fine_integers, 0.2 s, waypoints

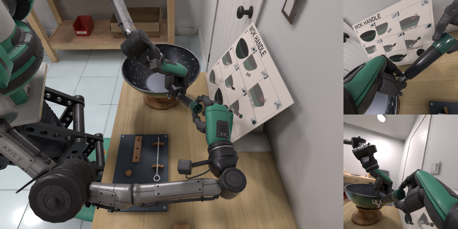R 510 -275 221, -8 87 -49, 41 47 78, 14, tips 14 26 124, 15 65 125, 7 45 63, -11 43 56, -22 42 51. L 498 -154 155, 3 -21 -98, -99 -11 -1, 0, tips 16 -36 123, 17 -55 125, 7 -45 63, -11 -43 56, -22 -42 51. Base. Camera 342 -603 646, 17 60 -78, 96 -29 -1
51002,-27454,22069,-4662,-24458,-14057,1374,1360,2619,12409,1543,6521,12487,672,4464,6297,-1051,4298,5566,-2200,4167,5061,49837,-15422,15474,22291,-20004,2442,0,1599,-3622,12300,1651,-5475,12487,651,-4527,6281,-1051,-4317,5565,-2182,-4150,5108,0,0,0

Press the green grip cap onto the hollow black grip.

50956,-26957,21821,-4654,-24454,-14042,0,1662,4622,11859,1751,4923,11938,673,4468,6292,-1027,4246,5580,-2158,4162,5059,49869,-15398,15466,22215,-19992,2382,0,1973,-7058,10478,2231,-2446,10777,649,-4524,6264,-1030,-4270,5565,-2134,-4145,5112,-1,6,3
